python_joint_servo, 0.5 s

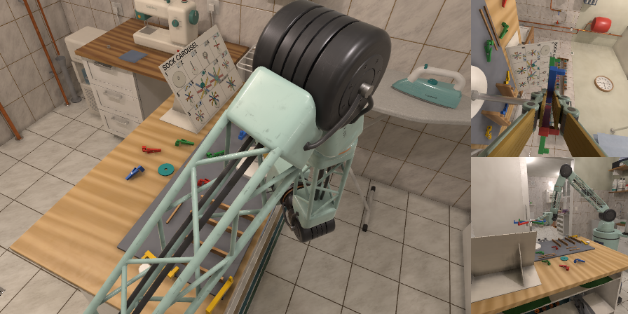R joints 34 43 126 113 86 100, 817 -153 1080, 84 55 0, 0 0 100, 13. Torso joints 60. Base. Camera 70 -247 1726, 68 15 -72, 24 -97 3
arm.servo_j([0.591, 0.750, 2.206, 1.966, 1.502, 1.741])
arm.gripper.move(0.013)
torso.move(0.060)
base.move(0.000, 0.000, 0.000)

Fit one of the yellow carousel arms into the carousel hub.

arm.gripper.move(0.025)
